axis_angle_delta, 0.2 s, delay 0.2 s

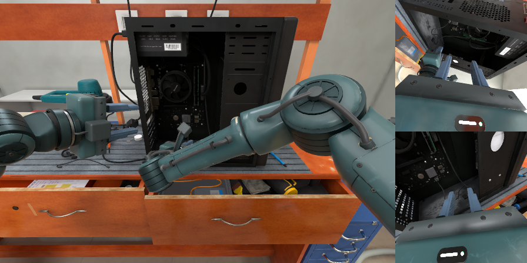R 598 5 1054, 89 -38 -25, -39 -92 0, 30. L 503 152 1186, 80 -55 -24, 20 -14 97, 45. Base. Head 0 29. Camera 120 0 1362, 88 0 -48, 0 -100 0

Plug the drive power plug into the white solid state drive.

right position: 6.4 -1.9 -2.3
left position: 0.0 -0.1 -0.1; rotation: 0.92 -0.36 -0.17 0.1
